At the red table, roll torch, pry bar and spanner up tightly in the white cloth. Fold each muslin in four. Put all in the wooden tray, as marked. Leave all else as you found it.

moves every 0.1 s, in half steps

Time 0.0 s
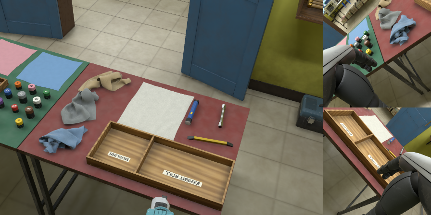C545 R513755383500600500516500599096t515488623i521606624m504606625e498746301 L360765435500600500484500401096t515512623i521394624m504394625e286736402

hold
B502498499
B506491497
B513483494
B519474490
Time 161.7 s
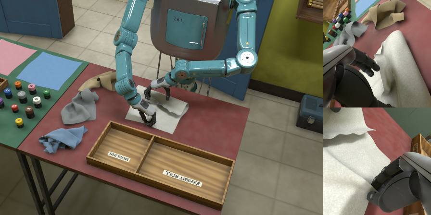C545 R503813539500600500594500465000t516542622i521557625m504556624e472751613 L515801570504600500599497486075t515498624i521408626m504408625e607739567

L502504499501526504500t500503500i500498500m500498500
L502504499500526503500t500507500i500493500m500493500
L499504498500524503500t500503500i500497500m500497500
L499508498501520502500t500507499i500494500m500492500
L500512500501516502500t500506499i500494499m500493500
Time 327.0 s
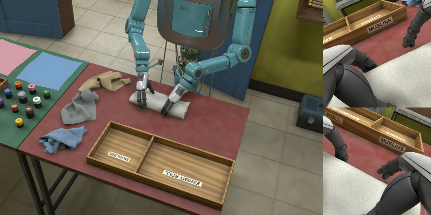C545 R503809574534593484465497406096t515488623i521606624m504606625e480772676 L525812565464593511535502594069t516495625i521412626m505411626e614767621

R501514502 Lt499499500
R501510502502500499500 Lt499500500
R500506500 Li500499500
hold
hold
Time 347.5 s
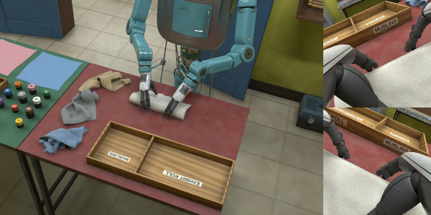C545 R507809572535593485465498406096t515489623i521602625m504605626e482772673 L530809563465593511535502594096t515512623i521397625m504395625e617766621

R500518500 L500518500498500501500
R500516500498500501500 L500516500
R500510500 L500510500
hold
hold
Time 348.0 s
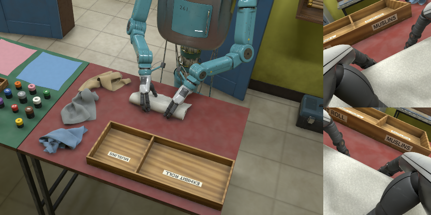C545 R507812572534593484465497406096t515489623i521602625m504605626e482772674 L530812563464593511535503594096t515512623i521397625m504395625e617767622

R500500500t500502501i500501500m500498500 Lt501498501i499500500m500502500
Li499500500
Rt500504501i500499500 Lt500496501i500501500m500502500
Rt500502501 Lt500497501
Rt500509502i500494501m500496500 Lt500490502i500506501m500505500
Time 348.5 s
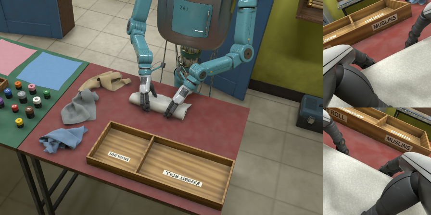C545 R507812572534593484465497406095t515492624i521601625m504604625e482772674 L530812563464593511535503594095t515508624i521399625m504397625e617767622

Rt500503500i500497500e492498499 L499500498498498501500t500496500i500503500
Rt500503500i500496500m500495500 Lt500496500i500504500m500505500
R499502498t500501499m500495500 Lt500501500i500499500m500501500
R502502499498500501500t500506501i500496501m500497500 Lt500491501i500505501m500504500
Rt500519501i500488501m500493500 Lt500496500i500503500m500504500
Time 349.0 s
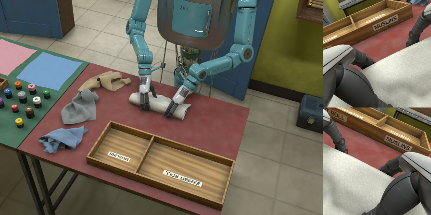C545 R507812572534593484465496406082t515500625i521595626m504598625e481772673 L530812563464593510534503594082t515501625i521405626m504403625e617767622

Rt501530500i499481501m500489500 Lt500494501i500503500m500502500
Rt501527499i499483500 Lt500485500i500509500m500505500
R499502498t501522496i500485498m500490499 Lt501473499i500517500m500509499
L502500499498500501500t501473498i500517500m500510499
Rt501521496i500484498m500492499 L500500497t501477496i500515498m500511499
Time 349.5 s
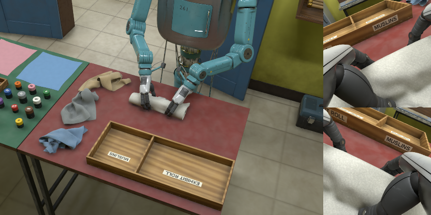C545 R507812571534593484465496406060t516512625i521586626m504589625e482772673 L530812563463592509534504594059t516487626i521414626m504413625e617767622

Rt501522496i499483498m500490500 Li500516498m500509500
Rt501518497i499485499 Lt501478495i499517498
R500500500500500500500t500515498i500488499m500492500 Lt501477495i499517498m500510499
Rt500517498i500487499m500491500 L502500499497500500500t501478496
R500502500500500500500t501519497i500486498m500491499 Lt501480497i500515499
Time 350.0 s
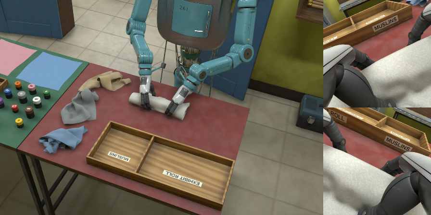C545 R507812571533593483465495406060t516511625i521584626m504587625e482772673 L530812563463593508534505594057t516489625i521416625m504416625e617767622

Rt501523496i499484498m500490499 Lm500509499
Rt501529495i499481498m500488499 Lt501479497
R498500501500500500500t501530494i499480497 Lt501475496i499517498m500510499
Rm500487499 Lt501470494i499520497m500511498
Rt502531494i499479497 Lt501469494i499520497m500511498
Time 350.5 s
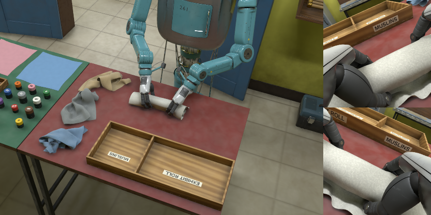C545 R507812571533593483465495406028t516530622i521569624m504576624e482772674 L530812563463593508534505594025t517468622i521431624m504426624e617767622

R499500498499500498500t502519495i500486498m500489499 L499500498498500501500t501482495i500514497m500510499
Rt501508499i500492499m500492500 Lt500493499i500509499
R500500500t500502500i500495499 L500500500t499500500i500505499m500504500
Rt500500501i500496500 Lt498507502i500500501m500500501
Rt500499501i500497500 Lt498512503i500496501m500498502
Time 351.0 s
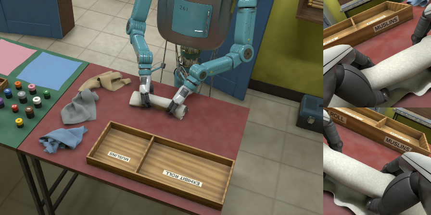C545 R507812571533593482465494406022t516531623i521566624m504570624e482772674 L530812563463593508534506594021t516468622i521433625m504431624e617768623

R502500499498500501500t500501500 Lt499508503i500498501m500500502
Rt500503499i500496499m500497500 L500500500498500501500t499501501i500501500m500499500
Rt500503499 L500500500t500493499i500505499m500502499
Rt500503500i500498500
Rt500502500m500499500 Lt500497500i500502500m500501500
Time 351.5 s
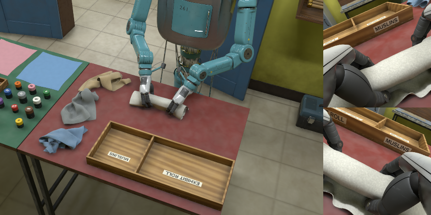C545 R507812571533593481465493406023t515529623i521566624m504568624e482772674 L530812563462592507534507594022t515469624i521433625m504431625e617768623

hold
R500502500t501502500 Lt500501500i500501500
Rt501500500i500499500
hold
Rt500499500i499500500m500500501 Li500501500
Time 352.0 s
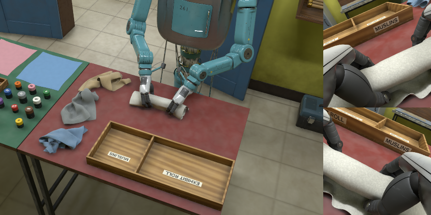C545 R507812571533593481465493406025t515527624i521566625m505568624e482772674 L530812563462592507534507594024t515471624i521433625m504431625e617768623

hold
hold
Lt500500501
Ri501500500 Li500501500
hold
hold
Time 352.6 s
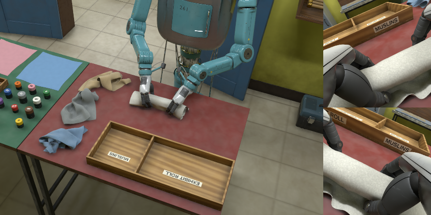C545 R507812571533593481465493406026t515526624i521566625m505568625e482772674 L530812563462592507534507594025t515472625i521432626m504431625e617768623

Rt500503500i500499500 Lm500501500
Rt501507499i500496499m500498500 Lt500500499
Rt501510498i499494499m500497500 Li500503500m500503501
Rt501514496i499491498m500495499 Lt500496499i500503499m500501500
Rt501514496 Lt501492499i500505499
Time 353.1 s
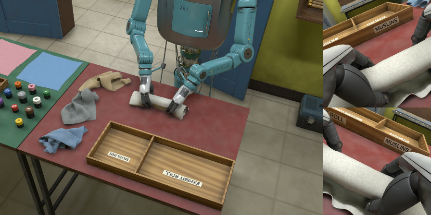C545 R507812571533593481465493406022t515529624i521565625m505568625e482772674 L530812563462592507534507594024t515472624i521433626m504432626e617768623

R501502502 Lt501490498i500505498m500501498
Ri500492498 Li500505499m500501499
Rm500496499 Lt500492497i500507498m500502499
Lt500492498m500502500
Lt500492498
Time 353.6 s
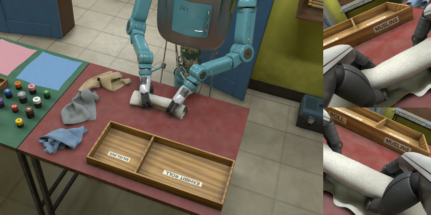C545 R507812571533593481465493406019t515532623i521564625m505566624e482772674 L530812563462592507534507594017t516466623i521435625m504433624e617768623

hold
R500500500 Lt500492498i499507498m500502499
Lt500491498m500503499
Rt501511497 Li500508498
Lt501491497
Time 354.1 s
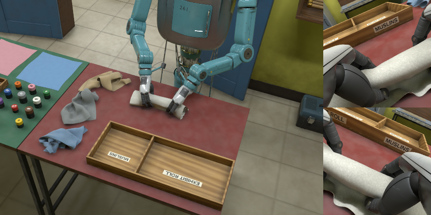C545 R507812571533593481465493406019t515532623i521564625m505566624e482772674 L530812563462592507534507594016t516465623i521435625m504433625e617768623

Rm500496499 Lt501490497i500509498m500503499
L500498500
hold
Ri500492498 Lt500489496i499510497m500504499
hold
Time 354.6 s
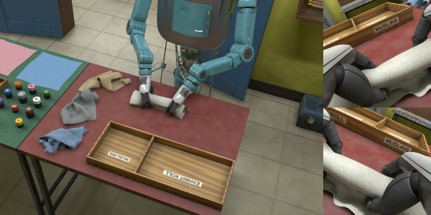C545 R507812571533593481465493406018t515532623i521564625m505566624e482772674 L530812563462592507534507594015t516465623i521435625m504434625e617768623

Rt501507499i500495499m500498500
Rt500503500i500498500m500499500
hold
Ri499496499m500498500
Rt501505499
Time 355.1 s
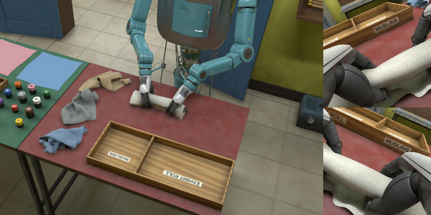C545 R507812571533593481465493406020t515530624i521565625m505566625e482772674 L530812563462592507534507594015t516465623i521435625m504434625e617768623

R500498500 L500498500
R500496500t501506499 L500496500
R500492500i500495499 L502492499
R500490500t500505499i500496499e490496498 L502490499
R499488498 L500488500
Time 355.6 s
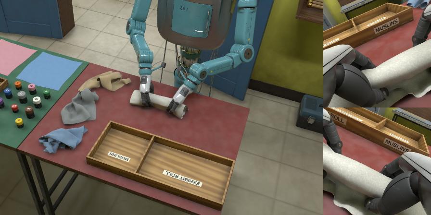C545 R507811571533593481465494406019t515531624i521564625m505566625e481772674 L530811563462592507534507594015t516465623i520435625m504434625e618768623

R499488498t500506498i500495499m500497499 L500488500
R500486500t501508498i500494499 L500488500
R500486500t501509498i500493499m500497499 L500488500
R500486500t501510498i500492498m500497499 L500486500
R500486500t501512496i499491497m500496498 L500486500
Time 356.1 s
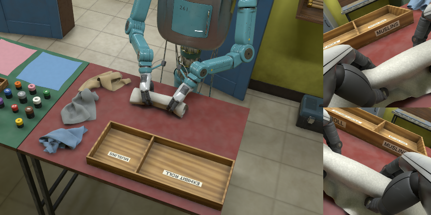C545 R507808571533593481465494406017t515532624i521564625m505565625e480771673 L530808563463592507534507594015t515465623i520435625m504434625e618767622

R500486500t501513496i499490497m500495498 L500486500
R500486500 L500488500
R498486501 L500488500
R498488501 L500490500
R500490500 L502490499
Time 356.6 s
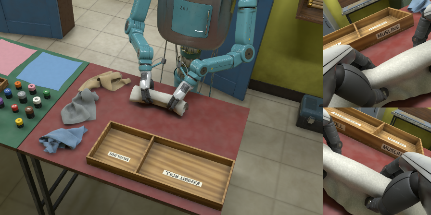C545 R507805571533593481465494406016t515533623i521563625m504564625e480771673 L530805563462592507534507594015t515465623i520435625m504434625e618767622

R499492498
R500494500 L503496500
L501498502
hold
L500498500
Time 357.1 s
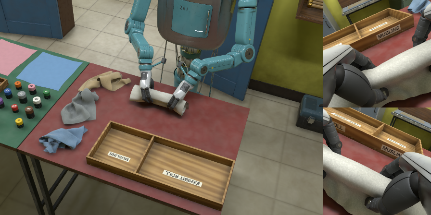C545 R507804571533593481465494406016t515533623i521563625m504564625e480771673 L530804563462592507534507594015t516465623i520435625m504434625e618767621

hold
hold
hold
hold
hold
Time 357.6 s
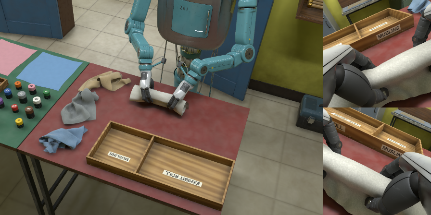C545 R507804571533593481465494406016t515533623i521563625m504564625e480771673 L530804562462592507534507594015t516465623i520435625m504434625e618767621

hold
hold
R499492498 L500494500
R499486498497498500500 L500488500498500501500
R499480498496498501500 L500482497496500501500
R498478501494500502500m500496499 L500480497494500502500
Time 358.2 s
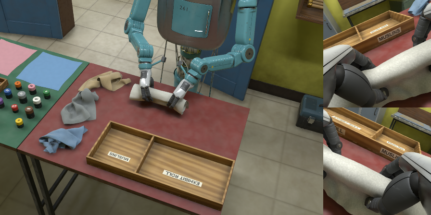C545 R507802570532592480466491406016t515533623i521563625m504564625e479771673 L530802562462592505534509594015t516465623i520435625m504434625e618767621

R499476498494500502500 L500476497494500502500
R499476498494500502500 L502476499494500502500
R499474496493500503500 L500474497493500503500e509496495
R499472496491500502500 L501474494491500502500
R501468494488500504500 L502470493488500504500
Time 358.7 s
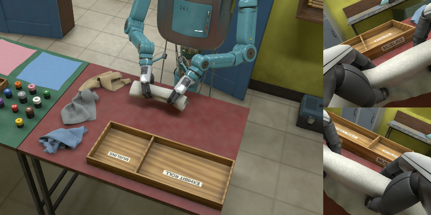C545 R506795569530591473466484407016t515532623i521563625m504564625e479771673 L530795561460592499534516593015t516465623i520435625m504434625e620766621

R502468493487500506500 L502468493487500506500
R504468492484500505500 L504468492484500505500
R504468492484500505500 L504470492484500505500
R502472493487500503500 L504474492487500506500
R502476496490500503500 L503478495491500505500
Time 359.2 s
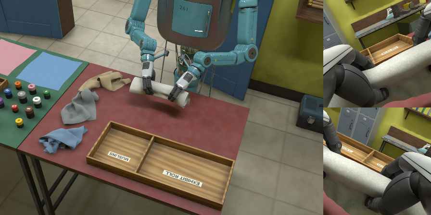C545 R507788566526589462467471410016t515532623i521563625m504564625e480772674 L530788558455588487532529590015t516465623i521435625m504435625e622767622

L502486496
R500494500 L502494499
hold
hold
hold
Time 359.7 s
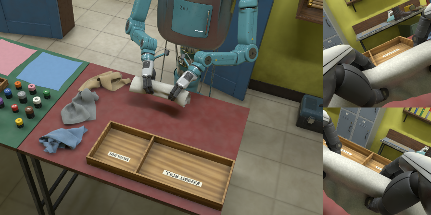C545 R507787566525588460467469411016t515532623i521563625m504564625e481772674 L530787558455588486532530590015t515465623i521435625m504435625e623767622

hold
B501501500
B502502500
B503504500
B503505500
B504505500
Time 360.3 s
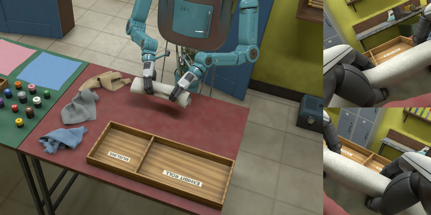C545 R508787565525588460467469411016t515532623i521563625m504564625e482772673 L531787556455588486532530590015t515465623i521435625m504435625e624767621

B504506500
B505507500
B506507500
B506508500
B506508500
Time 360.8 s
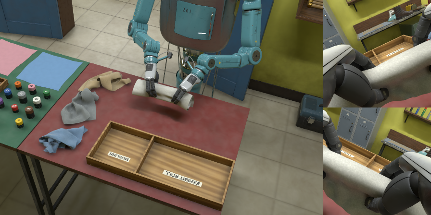C545 R511787561525588460467469411016t515532623i521563625m504564625e485772669 L534787553455588486532530590015t515465623i521435625m504435625e627767617

B506508500
B506508500
B506508500
B505507500
B505506500
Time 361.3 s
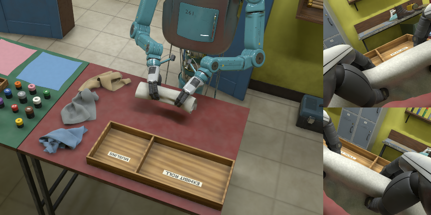C545 R514787556525588460467469411016t515532623i521563625m504564625e488772665 L538787548455588486532530590015t515465623i521435625m504435625e630767612

B504506500
B504505500
B503504500
B502503500
hold
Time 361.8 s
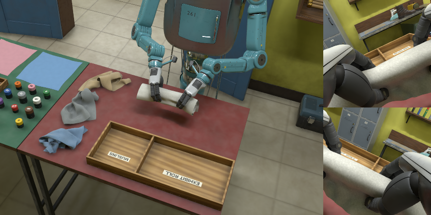C545 R516787554525588460467469411016t515532623i521563625m504564625e490772662 L539787546455588486532530590015t515465623i521435625m504435625e632767610

hold
B501501500
B502502500
B502503500
B503504500
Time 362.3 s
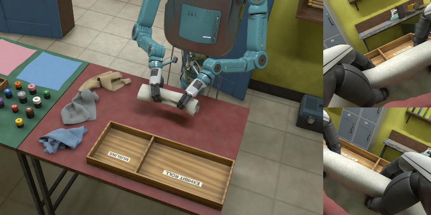C545 R517787553525588460467469411016t515532623i521563625m504564625e490772661 L540787545455588486532530590015t515465623i521435625m504435625e632767609

B504505500
B505506500
B505507500
B505507500
B505507500
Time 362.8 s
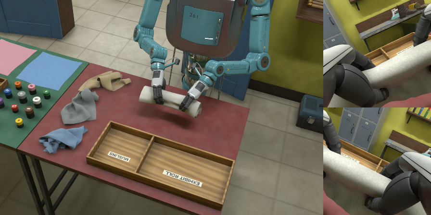C545 R519787550525588460467469411016t515532623i521563625m504564625e493772658 L543787541455588486532530590015t515465623i521435625m504435625e635767605

B506508501
B506508501
B506508500
B506508499
B506507500
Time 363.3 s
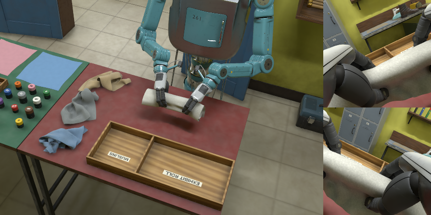C545 R523787545525588460467469411016t515532623i521563625m504564625e496772653 L546787537455588486532530590015t515465623i521435625m504435625e638767601

B505506500
B504506500
B503505500
B503504500
hold
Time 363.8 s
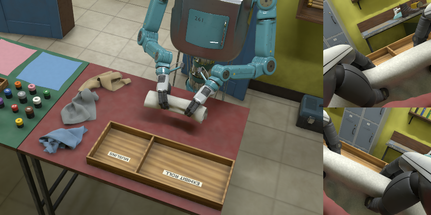C545 R525787542525588460467469411016t515532623i521563625m504564625e498772650 L548787534455588486532530590015t515465623i521435625m504435625e640767598

B501501500
hold
B501501500
B502503500
B503504500
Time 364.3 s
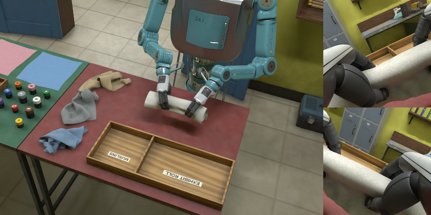C545 R525787541525588460467469411016t515532623i521563625m504564625e499772649 L549787533455588486532530590015t515465623i521435625m504435625e641767597

B503504500
B504505500
B505506500
B505507500
B505508500
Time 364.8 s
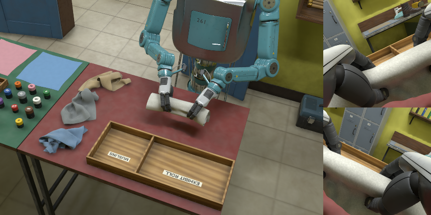C545 R528787538525588460467469411016t515532623i521563625m504564625e501772646 L551787530455588486532530590015t515465623i521435625m504435625e643767594

B506508500
B506508500
B506508500
B506508500
B506507500
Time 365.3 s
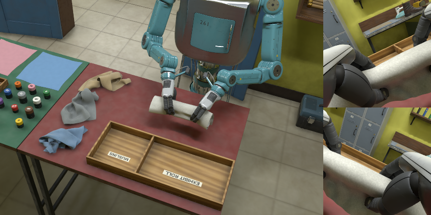C545 R531787534525588460467469411016t515532623i521563625m504564625e505772642 L554787525455588486532530590015t515465623i521435625m504435625e647767590

B505507500
B504506500
B504505501
B503504501
B502503500
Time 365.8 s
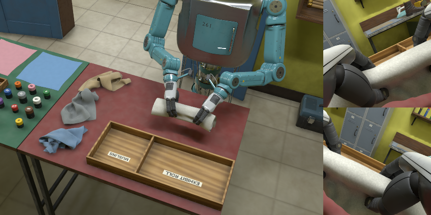C545 R534787530525588460467469411016t515532623i521563625m504564625e507772638 L557787522455588486532530590015t515465623i521435625m504435625e649767587

B502502499
hold
hold
B501502501
B502503501
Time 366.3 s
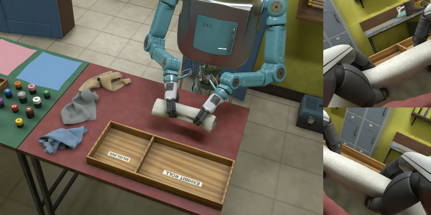C545 R534787530525588460467469411016t515532623i521563625m504564625e507772638 L557787521455588486532530590015t515465623i521435625m504435625e650767586

B503504500
B504505500
B505506500
B505507500
B505508500
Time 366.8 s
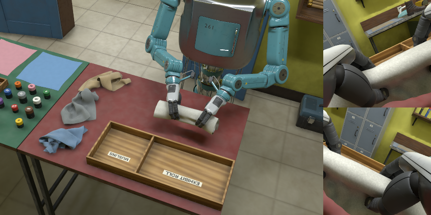C545 R536787526525588460467469411016t515532623i521563625m504564625e510772635 L560787518455588486532530590015t515465623i521435625m504435625e652767583

B506508500
B506508500
B506508500
B506508500
B506507500
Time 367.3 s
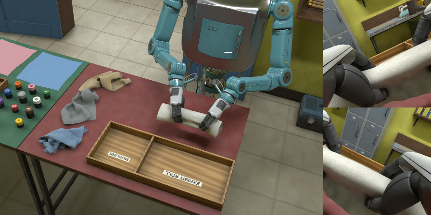C545 R540787522525588460467469411016t515532623i521563625m504564625e513772630 L563787514455588486532530590015t515465623i521435625m504435625e655767578

B505507500
B505506500
B504506500
B503505500
B503504500
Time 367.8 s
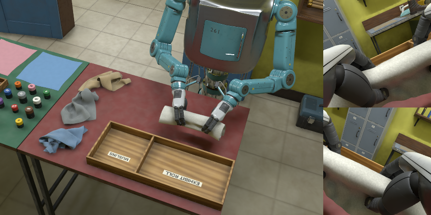C545 R542787519525588460467469411016t515532623i521563625m504564625e516772627 L566787510455588486532530590015t515465623i521435625m504435625e658767575

hold
B501501500
hold
B502502500
B504505500
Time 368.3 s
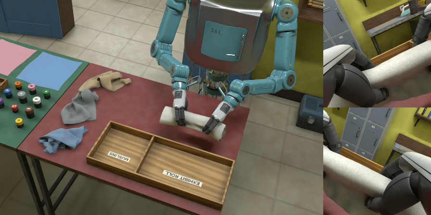C545 R543787518525588460467469411016t515532623i521563625m504564625e516772626 L566787510455588486532531590015t515465623i521435625m504435625e658767574

B505506500
B504506500
B503504500
hold
hold
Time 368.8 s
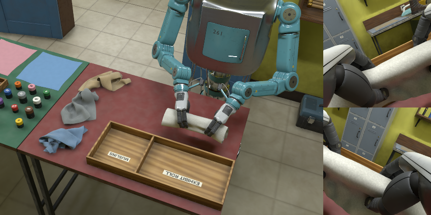C545 R545787515525588460467469411016t515532623i521563625m504564625e518772623 L568787507455588486532530590015t515465623i521435625m504435625e660767571

hold
hold
hold
R499494493498500501500 L499494493498500501500
R497490484496500501500 L497490484496500501500
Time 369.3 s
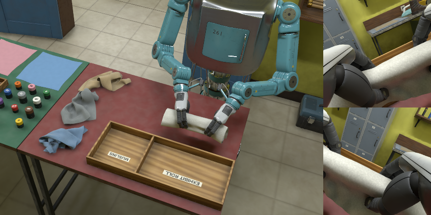C545 R545786514525588460467468411016t515532623i521563625m504564625e518772623 L568786506454588486532531589015t515465623i521435625m504435625e660767571

R496488475491500502500 L496488475491500502500
R493486472490500503500 L495488471490500503500
R493484469490500503500e489490480 L493486469489500506500
R493484469490500503500e478486476 L493484469488500504500
R492486468490500503500e484486477 L492486468490500503500
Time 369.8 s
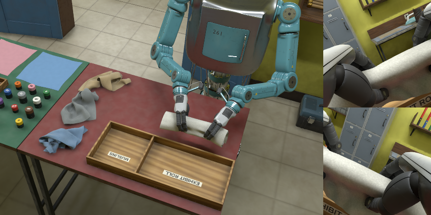C545 R543783506522585452468460414016t515532623i521563625m504564625e517770618 L566783498452585477531540586015t515465623i521435625m504435625e658765569

R492488465491498505500 L491488463490500503500
R491490461491498505500 L491492461491500505500
R489496458491500502500e496486470 L489496458493500503500
R488498456493500501500e488480466 L488498456494500502500
R486498454494500502500e492478465 L486498454493500501500
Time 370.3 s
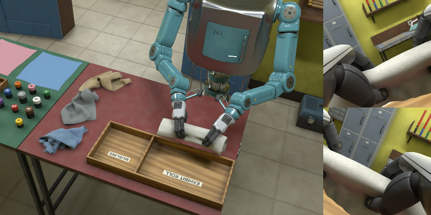C545 R540782494520582446469453417016t515532623i521563625m504564625e515766610 L563782486450582472530547583015t515465623i520436625m504435625e653763564

R485498453493500503500e502482465 L488500453491500502500
R486500454493500503500e509484467 L488502453493500503500
R486500454494500502500e509482467 L485500453494500502500
R486500454494500502500e511480466 L487498452494500502500
R486500457494500502500 L488500456494500502500
